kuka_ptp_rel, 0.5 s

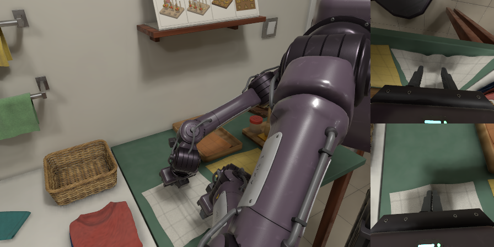R joints 44 -13 -81 52 -49 -78 -31, 474 114 17, 48 -25 -84, -45 -89 1, 2. L joints -7 64 -55 128 -5 -50 59, 293 161 32, 40 -17 -90, 39 92 0, 43. Torso joints 818. Base. Camera 17 622 648, 53 -68 -51, -80 -59 -4

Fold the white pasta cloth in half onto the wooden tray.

R: PTP_REL {A1 -0.01, A2 0.04, A3 0.00, A4 0.06, A5 -0.02, A6 -0.02, A7 0.03}
R: GRIP(0.4)
L: PTP_REL {A1 0.01, A2 1.16, A3 1.20, A4 -1.09, A5 -1.59, A6 1.93, A7 2.17}
L: GRIP(46.2)
